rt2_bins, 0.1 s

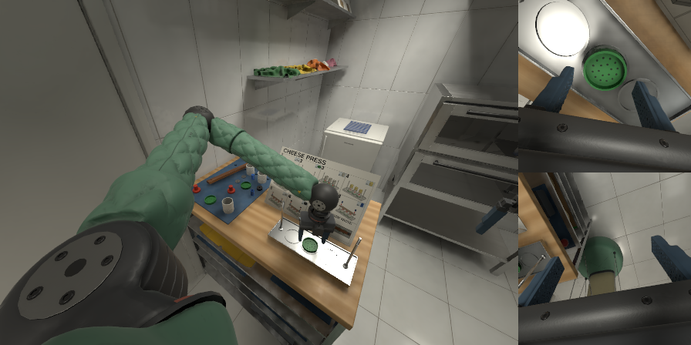R 670 -215 1200, 0 0 -100, 0 -100 0, 110. L 551 177 967, 0 0 -100, 57 -82 0, 74. Base. Head 42 34. Camera 130 59 1540, 61 55 -57, 67 -74 -1

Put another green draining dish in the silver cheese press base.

0 128 128 128 128 128 128 0 128 128 147 128 128 128 84 128 128 128 128 128
